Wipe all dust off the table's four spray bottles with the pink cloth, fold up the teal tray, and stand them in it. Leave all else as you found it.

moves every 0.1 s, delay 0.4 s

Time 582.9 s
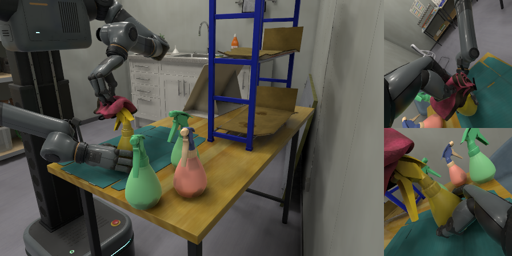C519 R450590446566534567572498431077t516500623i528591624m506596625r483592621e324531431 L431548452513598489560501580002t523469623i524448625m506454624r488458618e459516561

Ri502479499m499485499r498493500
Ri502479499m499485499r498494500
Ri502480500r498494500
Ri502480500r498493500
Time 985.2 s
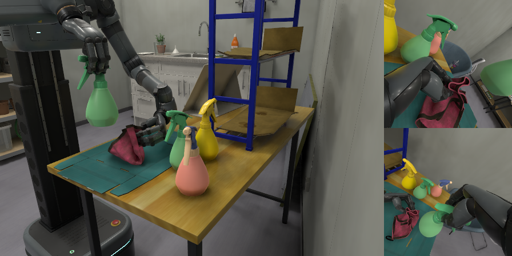C519 R431523440505600506587499451011t517530624i525559624m506556625r487551620e326489403 L452579456425520437435486574001t513471623i523454623m506452625r488455620e427538577

R489521488503470487500 L498501503501499501500
R492519488502477488500 L498501502500499501500
R494518490501481490500 L498501502500499501500
R494518491500481491500e501508500 L498501502500499501500
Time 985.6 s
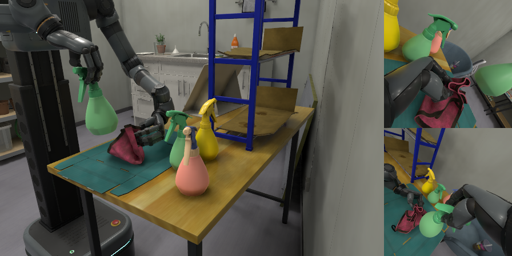C519 R427530436514598516599487494011t517530624i525559624m506556625r487550620e307482406 L451579457426519436433486573001t513471623i523454623m506452625r488455620e426538578

R493519492500480490500e497535506 L498501502
R491525492499476487500e498561514 L498501502500499501500
R489531489499473484500e504565518 L498500502
R489532490499473484500 L497501503500498501500
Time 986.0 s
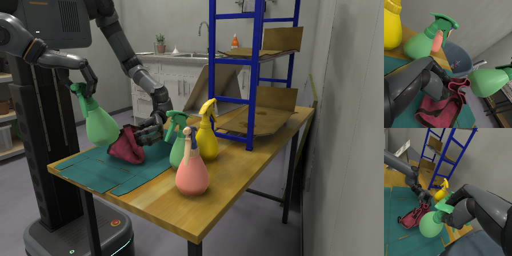C519 R424538432522594525592471528011t517530624i525559624m506556625r487550620e305478406 L450580458426519435432484572001t512471623i523454623m506451625r488455620e425538580

R492529492498476486500 L497502504500498501500
R494525494499482489500 L497502505500498501500
R494520495501491493500 L497501505500498501500
R495515497502497496500 L496501504500498501500
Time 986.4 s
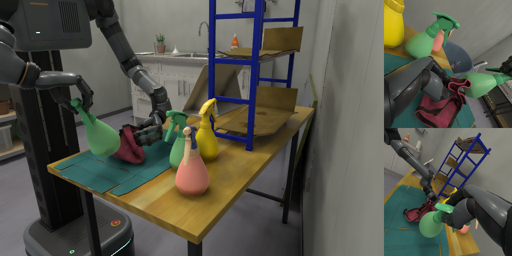C519 R421547428530590532573457554011t517530624i525559624m506556625r487550620e305497411 L450580459427518434432484571001t512471623i523454623m506451625r488455620e424538580

R497511499 L495501503500498501500
R500508500 L494504500
R501507501 L491510495
R501506500 L488512489500500501500
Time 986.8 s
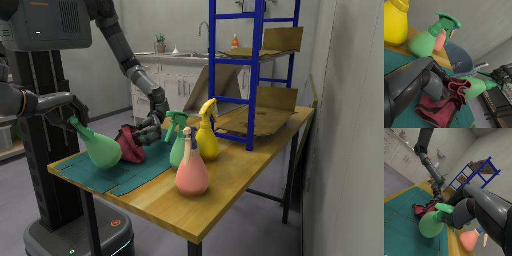C519 R418559425536584540548446569011t517530624i525559624m506556625r487550620e311511416 L448581461429517432429482569001t512470623i523454623m506451625r488455620e421538583

R500504500 L486508486t506482495i499509496
R499504501 L486504486t506479494i499511495m500508496r500501500
R500503501 L486503487t507475491i499513493m500509495
L489503489t507476492i499513494
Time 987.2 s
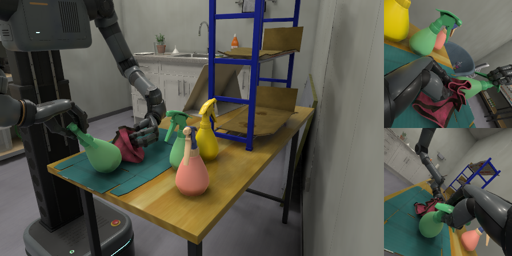C519 R418562425537583541547445569011t517530624i525559624m506556625r487550620e312512416 L446583461430517430429482568001t512470623i523454623m506451625r488455620e420539583

R500502500499500501500 L492502491t506484495i499508496m500507496
R500502500 L494501493t506485496m500506497r500499500
hold
hold
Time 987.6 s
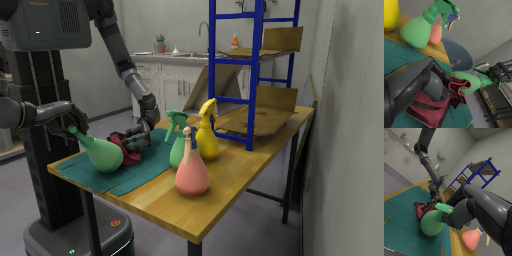C519 R418563425537583541547445569011t518530624i525559624m506556624r487549619e312512417 L440585455430516431429481568001t512470623i523454623m506451625r488455620e418541578

Rt503535485m500492497r501492495 Lt506480494i499510495m500507496
Lt507477493i499512495m500508496r500501500
R500503501 Lt507472490i499515493m500510495
R500504501 Lt508469488i499517491m500511494r500502499
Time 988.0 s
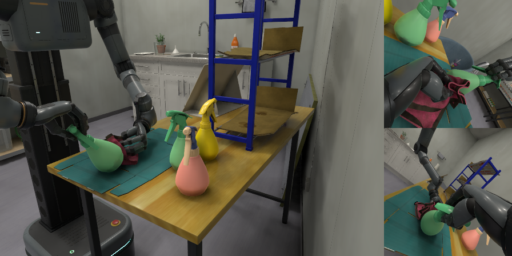C519 R418563425537583541547445569011t518530624i525559624m506556624r487549619e312512417 L437586452430516430429481568001t512471623i523454623m506452625r488455620e417541577

R501505501 Lt508466485i499519490m500512493
R501505501
Lt508468487i499517491m500511494
Lt507475491i499513493m500509495r500499500
Lt506483495i499509496m500507497r500498501
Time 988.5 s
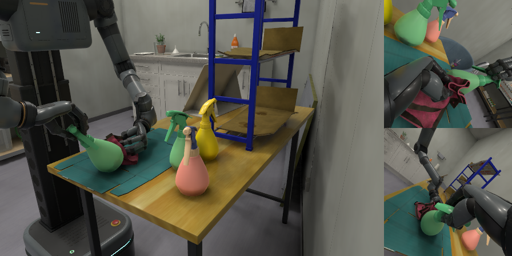C519 R418563425537583541547445569011t518530624i525559624m506556624r487549619e312512417 L437586452430516430429481568000t512470623i523454623m506452625r488456619e417541577

Lt506482495
Lt506479494i499511495m500508496
L500501500500499500500t507475491i499514493m500509495r500501500
L500501503500496502500t507471489i499515492m500510494
L501501503500496503500t508470488i499516492r500501499
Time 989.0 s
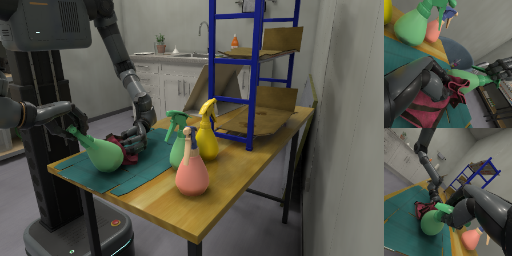C519 R418563425537583541547445569011t518530624i525559624m506556624r487549619e312512417 L437586452430516431429481568001t512470623i523454623m506452625r488455620e417541577

L507500497500502499500t507477492i499512494m500508495
L514499489500508495500t506485496i499508497m500506497r500499501
L517498484500512493500t506484495i499508496r500498501
L515498481499513493500t506484496
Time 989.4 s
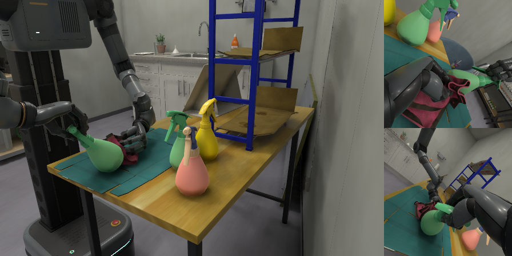C519 R418563425537583541547445569011t518530624i525559624m506556624r487549619e312512417 L437586453432515428427480565000t512470623i523454623m506451625r488456620e416541578

Rt501535485m500494498 L511498479498512493500t506480494i499511495m500507496
L506497482497509495500t507476492i499513494m500508496r500501500
Rr500497498 L499496496500500500500t507472490i499515493m500509495r500501499
L491497510502492504500t507469488i499516492m500509495r500502499
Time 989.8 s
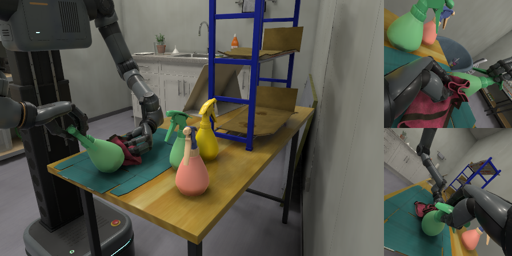C519 R418563425537584540547445569011t519530624i525559624m506555624r487547617e312512417 L443586448424521439436487576001t512471623i523454623m506452625r488455620e424540569

L485500516502488507500t508466485i499517490m500510494
L482502515501487508500t508465485i499518490
L481505513500487508500t508466486i499517491
L487505509500491506500t508470489i499516492m500510495
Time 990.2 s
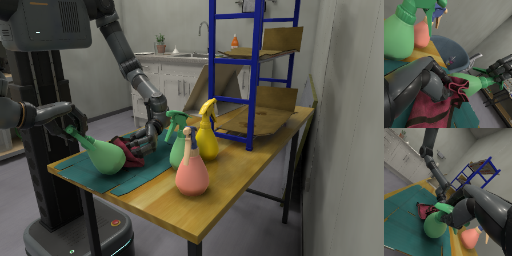C519 R418563424538584540547446569011t519530624i525559624m506555624r487547617e312512417 L444585446422523442439489578001t512471623i523455623m506453624r488456619e427539564

L500503500500500500500t507477493i499512494m500508496r500499501
L512500491500508495500t506485496i499508496m500506497r500498501
Rt501535485r500496498 L516499485499512493500t506484495
L515499482499513493500t506482495i499510496m500507497
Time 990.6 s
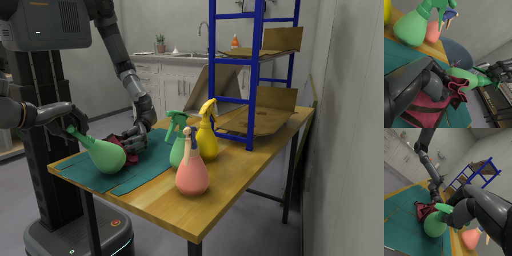C519 R418563425538584540547446570011t518530624i525559624m506555624r487548617e312513417 L437586452432515428427480565000t512470623i523454623m506452625r488457619e416542577

L512499480498513493500t506478493i499512495m500508496
L508498483498509495500t507474491i499513493m500508495r500501500
Rt500535485r500499499 L499497497500500500500t507470489i499514493m500509495r500502499
L491497510502491504500t508467486i499516491m500510494
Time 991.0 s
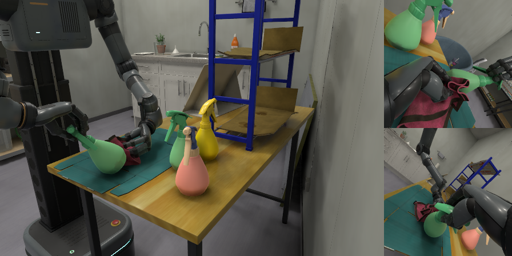C519 R418563425538584540547446569011t518530624i525559624m506555624r487547617e312512417 L442586447424521439436487576001t512471623i523454623m506452625r488455620e424541568

L485500516502488506500t508465485i499518490
L483502516501487508500
L482505514501487508500t508467486
Rm500492497r500497498 L486505509500491506500t507474491i499514493m500509495r500499500
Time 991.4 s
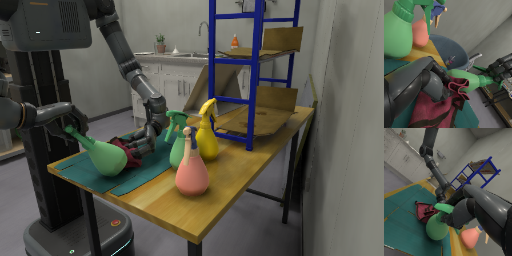C519 R418564424538584540547446569011t517530624i525559624m506556624r487549617e312512417 L442585445423522440437488577001t512471623i523455623m506453625r488456619e425540567

L499502499500500500500t506481495i499509496m500507497r500498501
L511498490500508495500t506485496i499508497m500506497
L516497485499512493500t506482495i499509496m500507497
Rr500497499 L515498482499513493500t506479493i499510495m500507496
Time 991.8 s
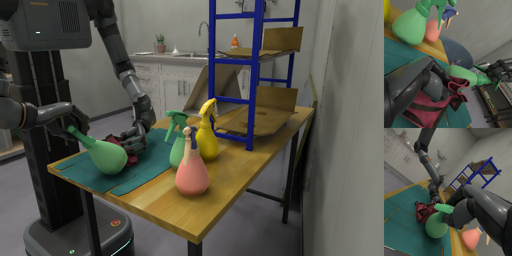C519 R418564425537584540547446570011t516530623i525559624m506556625r487550617e312513417 L436586451432516429427480566000t512470622i523454623m506452625r488457619e417542575

L511498480498513493500t506481495i499509496m500506497
L507497483497510495500t506477493i499510495m500507496r500501500
L500497497499501499500t507473491i499512494m500507496
L494498508502494503500t507469489i499514493m500508495r500501499
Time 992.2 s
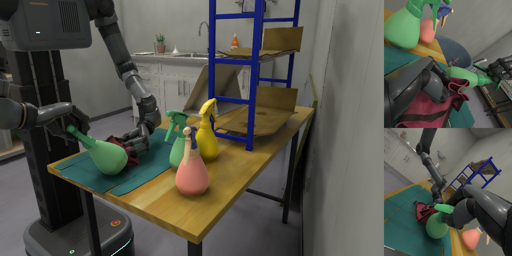C519 R418564425537584540547446570011t516530623i525559624m506556624r487551617e312513417 L441586446424521439436487575001t512472623i523455623m506453625r488455620e423541568

L494499508502494503500t508467486i499517491m500510494r500501499
Lt508466486r500501499
Lt507473490i499514493m500508495
Rt504535485m500491497r500497499 Lt506480494i499509496m500506497r500499501
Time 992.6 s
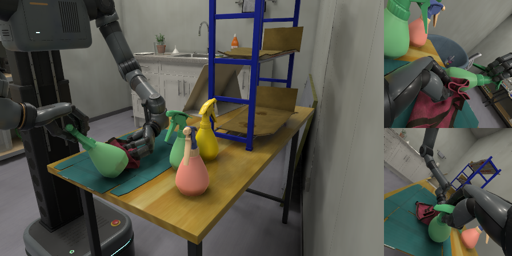C519 R418564425537584540547446570011t516530623i525559624m506557625r487552617e312512417 L441585444422522442438488578001t513471623i523455623m506453625r488456620e425540565

Lt506484496i499507497m500505497r500498501
hold
L500500500t506479493i499510495m500507496
R501498502500499502500 L504498503t507474491i499513494m500508496r500501500
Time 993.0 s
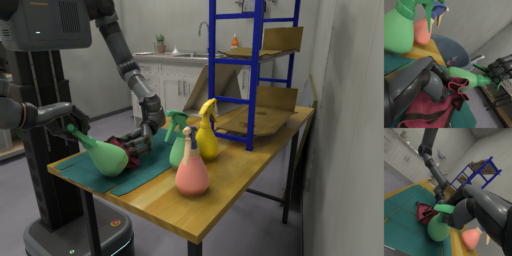C519 R418564425537584540547446570011t516530623i525559624m506557625r487552618e312512417 L441585445423522440437487576001t512471623i523454623m506452625r488456619e424540566

R502493503500499503500 L510495507t507475492
R505489504499498506500 L516492512t506483495i499508496m500506497r500500501
R509486506497496510500 L520489516t506484496m500505497r500499500
R516483512495493516500e525482482 L521486517
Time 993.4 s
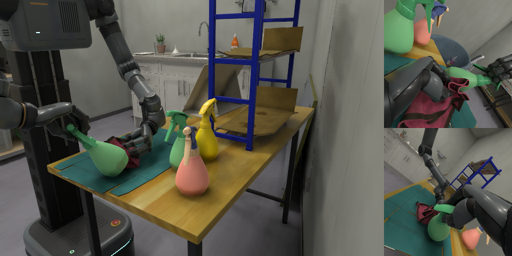C519 R418563425537584540547446570011t516530623i525559624m506557625r487552618e312512417 L442585445423522440437487577001t513471623i523454623m506452625r488455620e424540567

R521481516493492521500t505534485m500489495 L522485517
R525485519491491523500 L519487514
R527491522491491524500 L516489512
R526498523491492523500 L511491509
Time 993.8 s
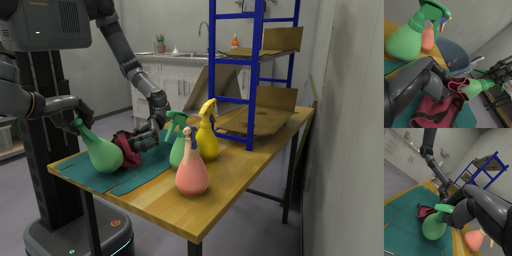C519 R420559427526589538550454573011t515531623i525559624m506558626r487554619e314510414 L448581450423522440437487576001t513471623i523454623m506452625r488455620e426539570

R523503522492493520500 L508494506
R518507518494494516500t506534485 L504496503
R512508512496496511500 L501498501
R506507506497498505500
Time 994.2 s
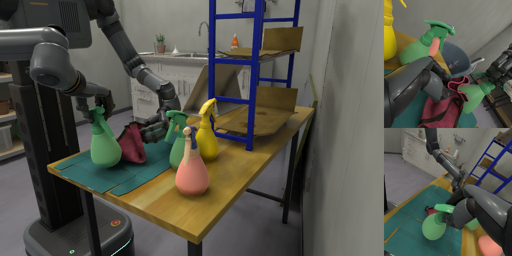C519 R431555437484595525550486585011t515531623i525559624m506558626r487554619e341503408 L456575457423522440437487577002t513471623i523454623m506452625r488455620e430537575

R501505502499499501500
R499504500
R499503500
R500502501
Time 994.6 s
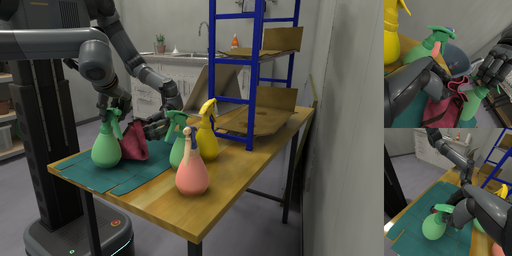C519 R436558442466592517546501589011t516531623i525559624m506558626r487554619e356503411 L458574458423522440437487577002t513471623i523454623m506452625r488455620e430537576

R501502501
Rt507534485m500488494
hold
hold
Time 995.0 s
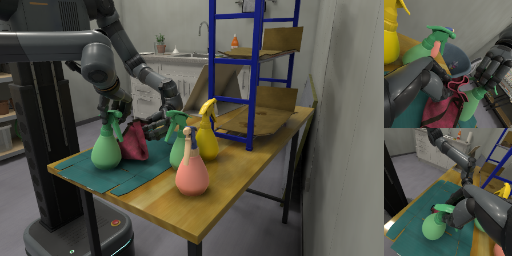C519 R436559442466592517546501589011t516531623i525559624m506558626r487554619e356503411 L457574457423522440437487577002t513471623i523454623m506452625r488455620e430537576

hold
R495500501499501498500t503521493i499489496m500493497r500498499
R491500503497503495500t500504499i500498499m500499499r500499500
R488500504496504493500t500499500i500501500m500501500r500501500
